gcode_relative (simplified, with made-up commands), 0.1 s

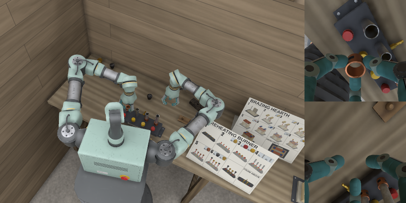R 515 -221 990, -1 0 -100, -100 1 1, 36, tips 0 -26 146, 23 13 146, -23 13 147. L 395 27 1012, 0 1 -100, 95 -32 -1, 24, tips 0 21 147, 18 -10 147, -16 -9 146. Base. Camera -409 -138 2232, 59 2 -81, 17 -98 10

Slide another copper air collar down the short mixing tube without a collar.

T1 G91 G1 X0.1 Y-0.5 Z-0.1 A0.0 B0.0 C0.0 S36.5
T2 G91 G1 X7.2 Y-8.8 Z-1.1 A0.1 B0.1 C0.4 S8.9
